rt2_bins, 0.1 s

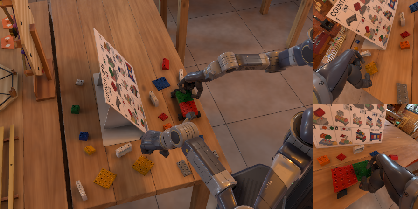R 511 -84 48, 8 32 -94, 99 -16 3, 16, tips 18 25 107, 18 67 108, 7 45 62, -10 43 56, -22 42 51. L 522 260 107, 0 0 -100, -98 18 0, 21, tips 16 -21 106, 17 -72 108, 6 -43 74, -10 -40 66, -22 -39 60. Base. Camera 272 844 1129, 25 -59 -77, -92 -38 0

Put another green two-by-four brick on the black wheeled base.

0 128 128 128 128 128 128 252 128 128 128 128 128 128 128 128 128 128 128 128 128 128 128 128 128 128 128 128 128 198 128 128 128 128 128 128 128 128 128 128 128 128 128 128 128 128 128 128
